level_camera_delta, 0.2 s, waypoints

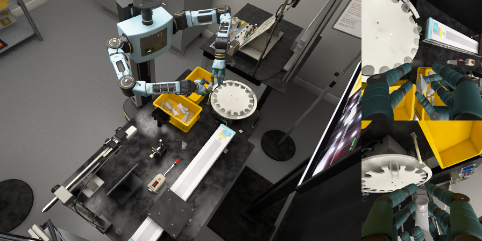R 221 1115 934, 64 59 49, -46 -21 86, 14, tips 19 -15 131, 19 15 131, -19 16 131, -19 -17 131. L 274 1068 939, 0 83 -56, -45 -50 -74, 33, tips 19 25 131, 19 -25 131, -19 -25 131, -19 25 131. Base. Camera 2110, 5 85 53, 100 -5 0

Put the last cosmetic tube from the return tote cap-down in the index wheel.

R500500500500500500499t500500500i500500500m500489497r500512496 L493509499500499500499t500500500i500499500m500500500r500500500
